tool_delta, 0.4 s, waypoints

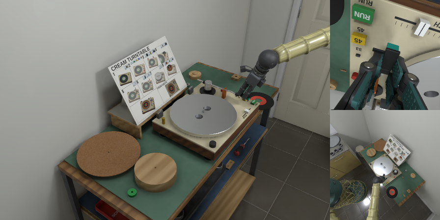R 382 867 1283, -29 93 23, -62 0 -78, 17. Base. Camera 1042, -1 60 80, 100 1 0

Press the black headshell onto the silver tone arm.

R504498510500500500483 B500500500
